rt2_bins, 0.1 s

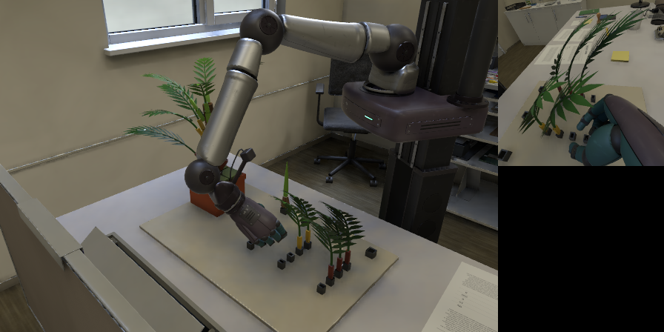R 411 156 117, -52 -42 -74, -45 88 -19, 11, tips 15 28 124, 15 65 125, 7 43 74, -10 40 66, -21 39 60. Base. Camera 666 879 673, -22 -86 -45, -97 25 -1

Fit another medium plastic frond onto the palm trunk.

0 120 127 122 134 133 130 228 128 128 128 128 128 128 128 128 128 128 128 128 128 128 128 128 128 128
